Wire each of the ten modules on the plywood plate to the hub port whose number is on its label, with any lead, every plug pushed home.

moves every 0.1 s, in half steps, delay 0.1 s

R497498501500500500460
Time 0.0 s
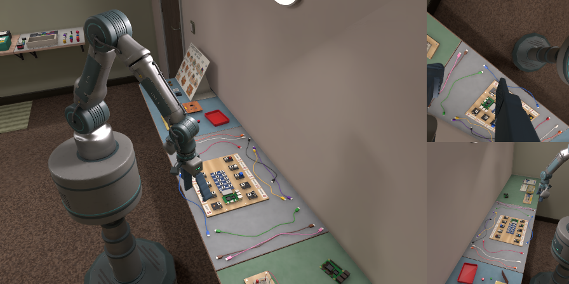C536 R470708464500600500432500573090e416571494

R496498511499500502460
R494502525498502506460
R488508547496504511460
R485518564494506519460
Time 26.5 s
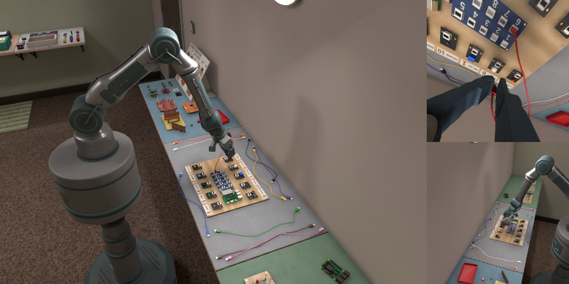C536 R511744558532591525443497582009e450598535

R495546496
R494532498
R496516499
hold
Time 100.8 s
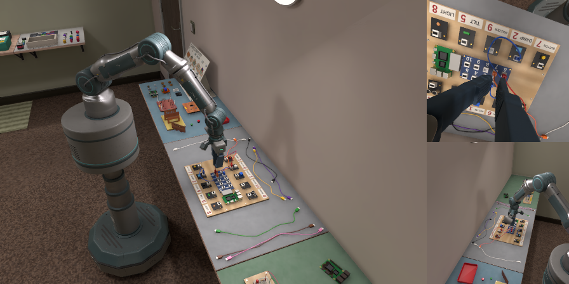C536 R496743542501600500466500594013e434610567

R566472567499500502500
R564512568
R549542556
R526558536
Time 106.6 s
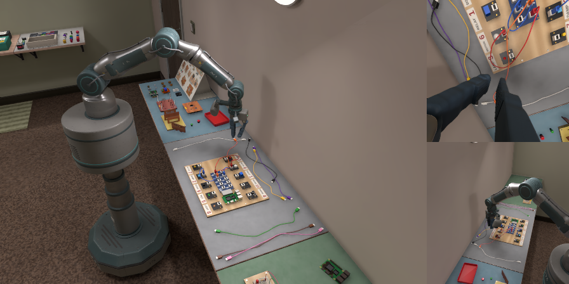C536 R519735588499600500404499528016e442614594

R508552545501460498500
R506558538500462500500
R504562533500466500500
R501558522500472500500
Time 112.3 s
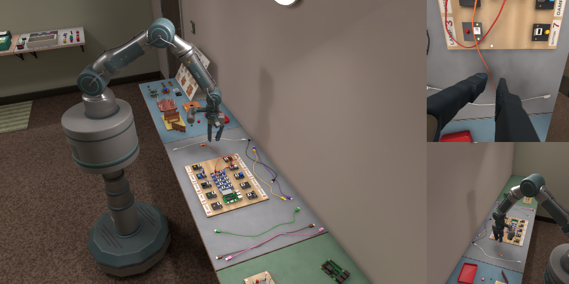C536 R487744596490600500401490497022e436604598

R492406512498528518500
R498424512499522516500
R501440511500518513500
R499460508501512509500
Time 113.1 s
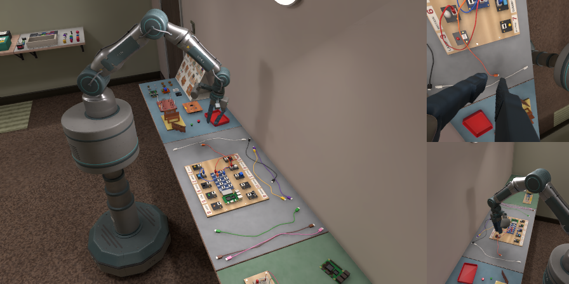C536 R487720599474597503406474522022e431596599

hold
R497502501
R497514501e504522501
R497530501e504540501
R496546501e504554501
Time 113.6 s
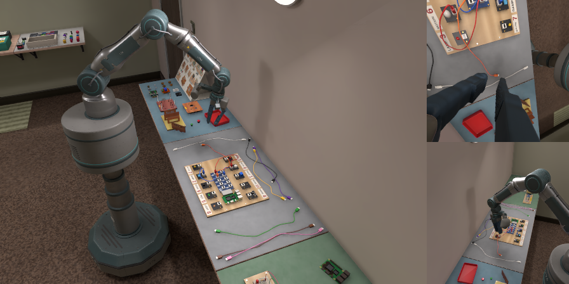C536 R487721599474597503406474522022e431597599

R496554499e506558500
R496556499e508558501
R498548499e506554500
R497542501e504550501
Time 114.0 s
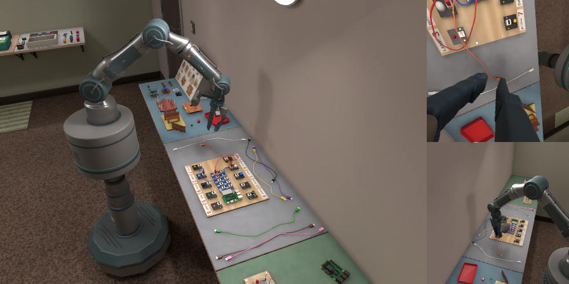C536 R486732599474597503406474522022e432607599

R497540501e502550501
R496534501e499546502
R498518499e499532502
hold
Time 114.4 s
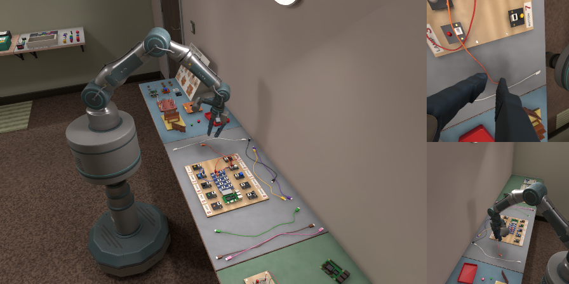C536 R487741599474597503406474522022e431616599

R498496499
hold
hold
hold
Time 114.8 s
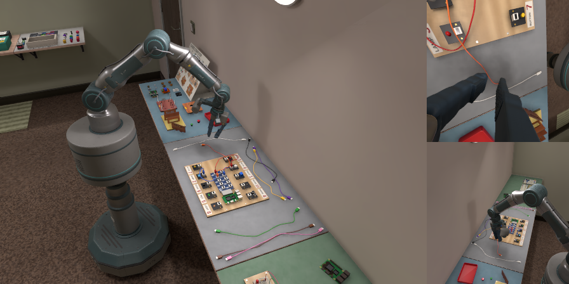C536 R487742599474597503406474522022e431617599

R496498501497504503500
R495496503493508508500
R494498504489514513500
R494502506486518516500
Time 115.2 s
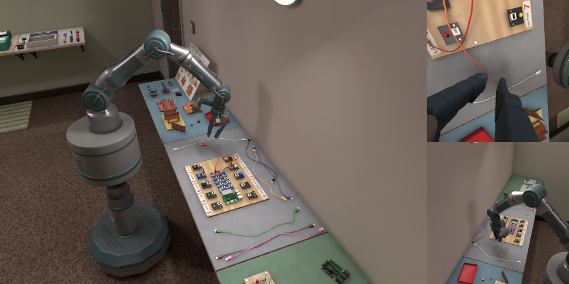C536 R486742599472596502407472525022e432618599

R490508509483522520500
R490510511482526521500
R489514515480528523500
R487516515480526523500
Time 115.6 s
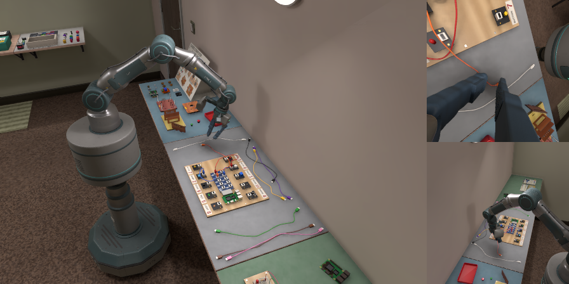C536 R485743601459591496416464542022e437625602

R486516516480526523500
R486516516482526521500
R486518516482528523500
R484520516482528523500
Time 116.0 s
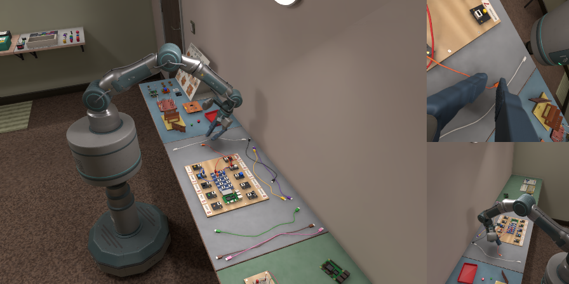C536 R483747604445583493432460561022e443636605

R484522516480526523500
R482520517480526523500
R482520517482526523500
R482520515482528523500
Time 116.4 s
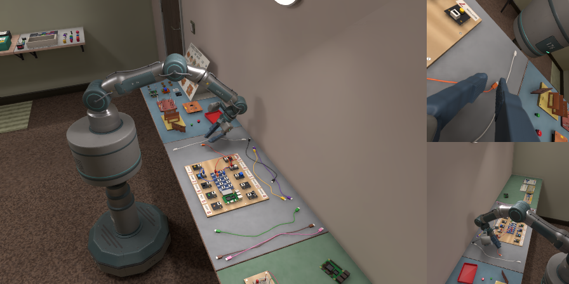C536 R481751607431572494452460578022e448650606

R482520515482528521500
R482518515480526521500
R483516513482524521500
R485514512485522520500
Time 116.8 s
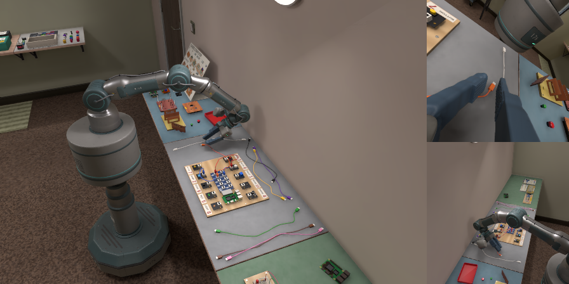C536 R478755610420560500474465590022e451663606

R489512509488520517500
R490508505490516511500
R493504502493510508500
R493500502496506505500
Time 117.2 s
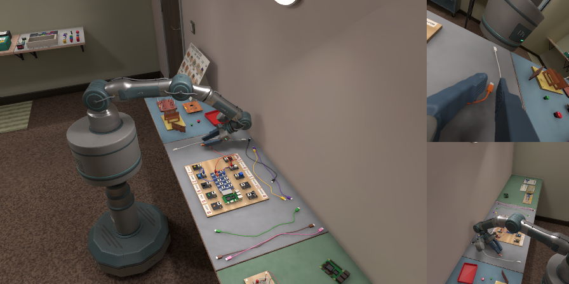C536 R476758612414550506490472596022e452674605

R496498501497504503500
R496498501
hold
hold
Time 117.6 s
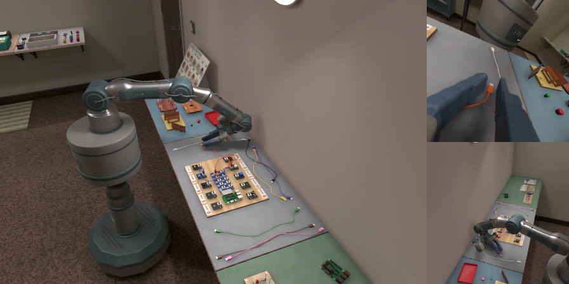C536 R476759613413548508494475597022e452676604

hold
R492506499501504498493
R489514501501508498500
R487516500
R491514501
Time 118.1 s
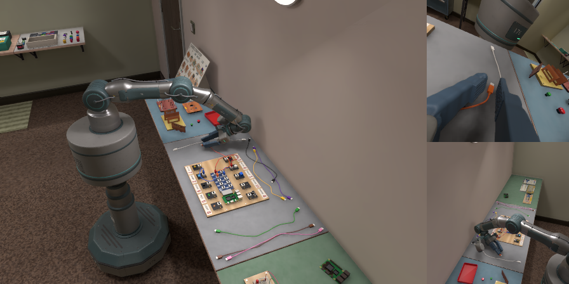C536 R475760613413548510497474597020e452676604

R494510500
R494506500
hold
R496506501502500501493
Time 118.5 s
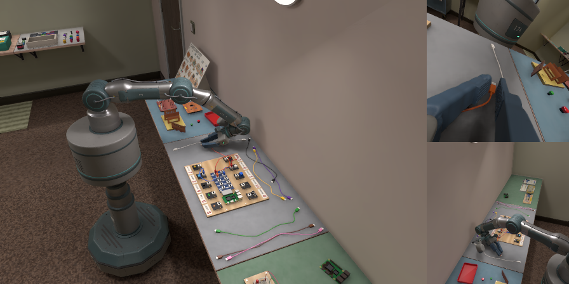C536 R474763612413548511498475597014e452677603

hold
hold
hold
R495502503501500498500
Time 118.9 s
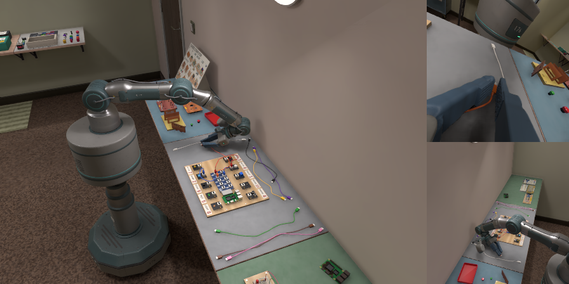C536 R474763612413548511498474597008e452678603

R495496503
R495488503
R502476501
R509466499
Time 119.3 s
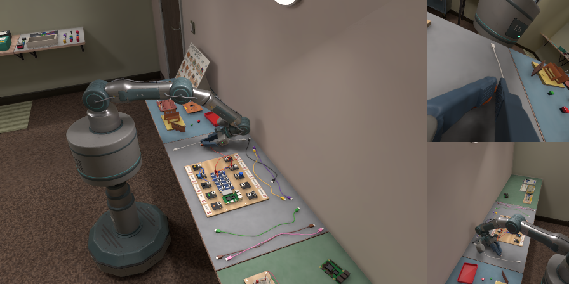C536 R474763613413548511498474597005e452676603

R507474498
R500488500
hold
R496496501500500500517
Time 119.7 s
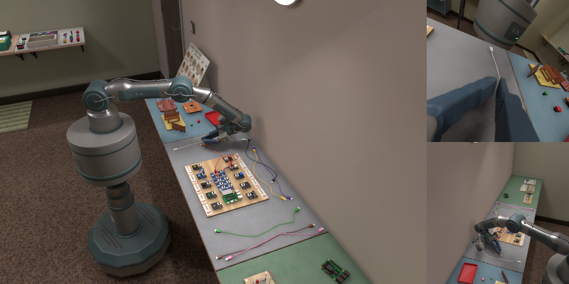C536 R476758612413549511498474597005e452674603

hold
R497494503
R497494503
R496492505
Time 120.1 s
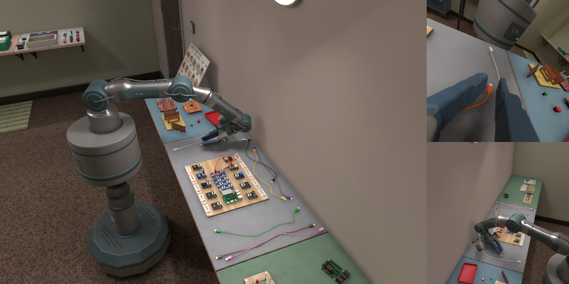C536 R475758613413549511498474597022e452674603

R497494503
hold
hold
hold
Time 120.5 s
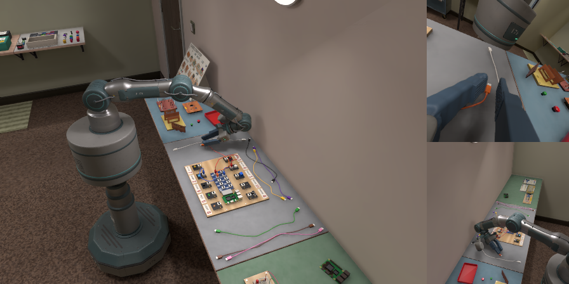C536 R475758613413549511498474597022e452674604

R490510499500500500494
R484524497499498502500
R485526495
R491516497500498500500
R494508498
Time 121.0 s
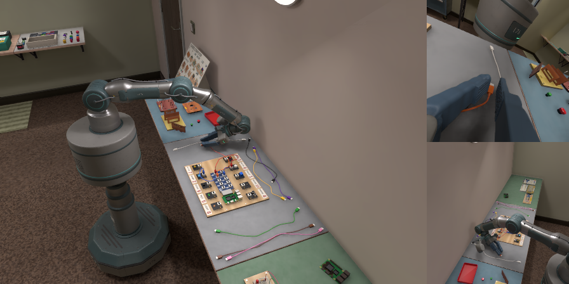C536 R474761613413548510497474597016e452676604

R494506500
hold
R496506501
R496506501500500500492
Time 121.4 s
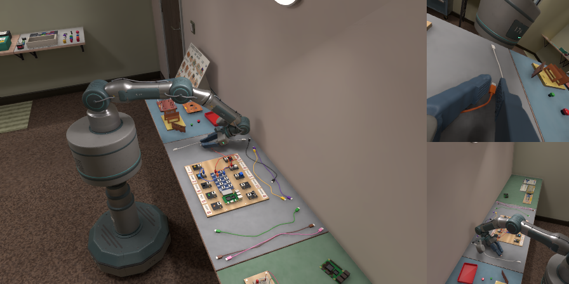C536 R473762612413548509496475597015e452677604

hold
hold
hold
R495498503
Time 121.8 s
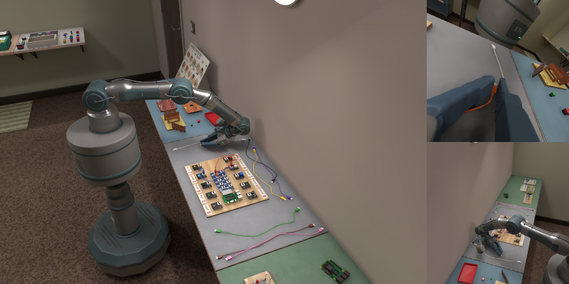C536 R473763612413548509496475597009e452677604

R495492503
R499482502
R506466500
R509466499
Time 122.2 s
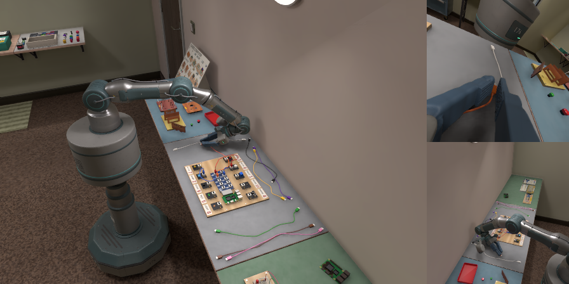C536 R474761613413548509496475597009e452676604

hold
hold
hold
R497496501
hold
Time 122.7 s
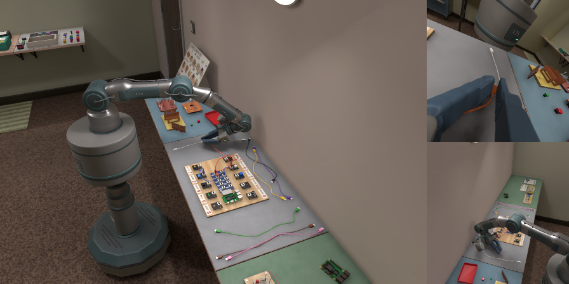C536 R475758612413548509496475597009e452674604

R500490500496504499500
R503482499492510497500
R504472495485516495500
R504468493480520496500
R502464488477524494500
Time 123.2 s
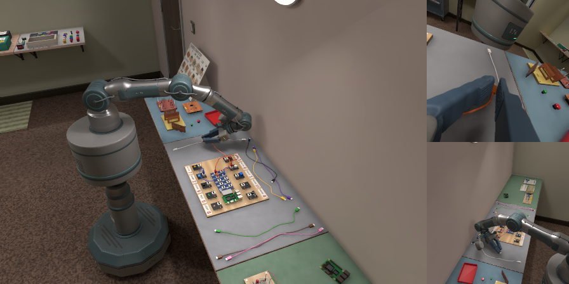C536 R476755612414550512502480598009e452671603

R501464484475526494500
R499462478473528493500
R497464478471528492500
R494464475471528492500
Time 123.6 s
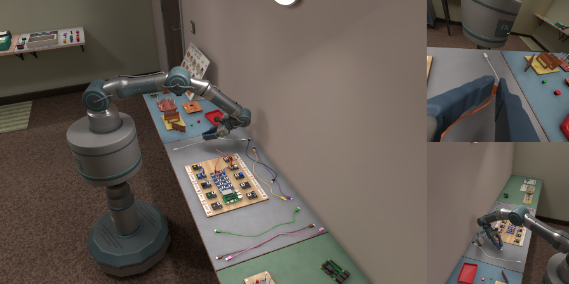C536 R477749609419556518519496598009e450660599

R494466475473528493500
R492468474472528495500
R492470472472530495500
R491472472470528494500
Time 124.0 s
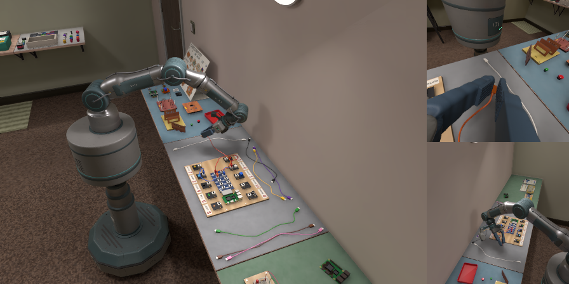C536 R476743604425563522538514591009e447647595

R491474472471528492500
R492474472473528493500
R493474470473528493500
R493476470472528495500
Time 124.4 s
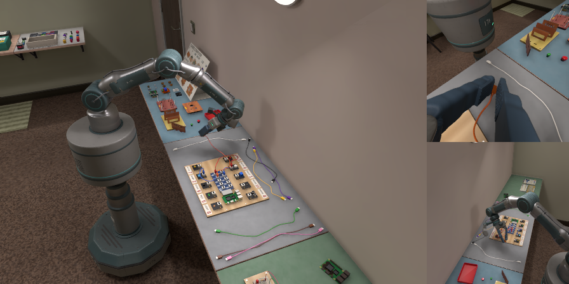C536 R475738598433570523556529577009e442636591

R493478470470528494500
R493480470471526492500
R493480470473526493500
R493480470473528493500
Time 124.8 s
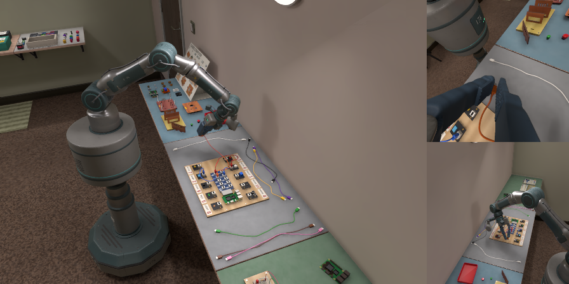C536 R474734592440577521571539558009e437627589

R494482468472528495500
R494484468470528494500
R495486471470528494500
R497486472471528492500
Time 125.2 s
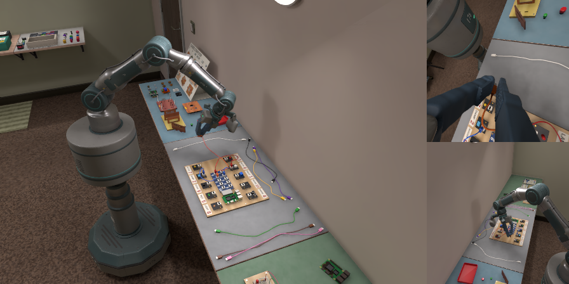C536 R473731586447583516582545534009e432620588

R497488472473528493500
R498490470473526493500
R498494470472528495500
R497494472470528494500
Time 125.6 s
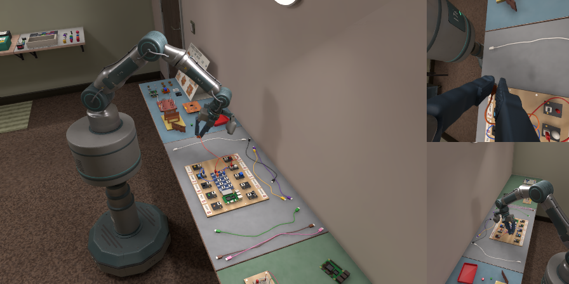C536 R473729580454588510589545509009e428615587

R499496472470528494500
R499498472471526492500
R499502472471528492500
R498504474473528493500
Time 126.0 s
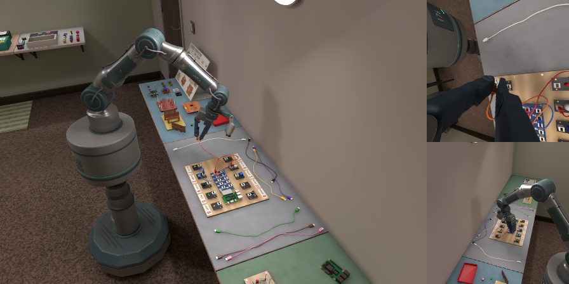C536 R473729575459591500590541482009e426612588

R500508475472528495500
R502512475470528494500
R500516475470528494500
R499520477471528492500
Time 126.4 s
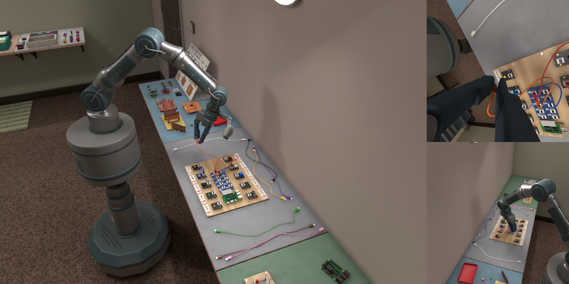C536 R474731569462592491585531457009e425612588

R499524477472526495500
R501534479472528495500
R501542479472528495500
R499548483473526493500
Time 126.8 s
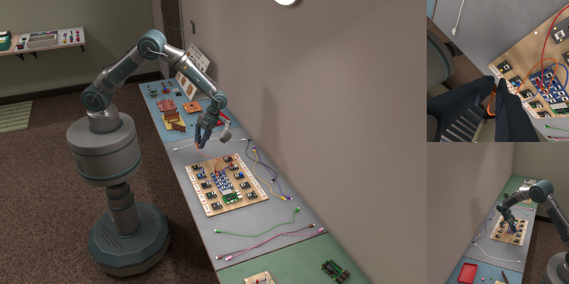C536 R475736565462590480575517437009e428615589

R498552487477522494500
R496552492480518496500
R498550493484516497500
R499536497489510496500
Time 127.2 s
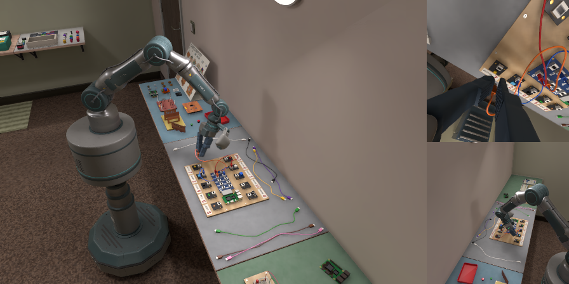C536 R475747562461588472564503423009e434622589

R498524499492506497500
R496510501
hold
R498498499
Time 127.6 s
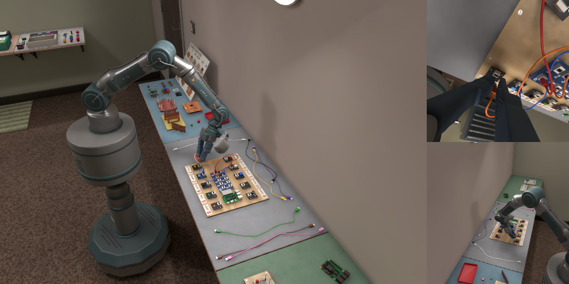C536 R475753561461586468560498420009e437627590

hold
hold
R498508499498502499500
R498518499498504499500
R500522500
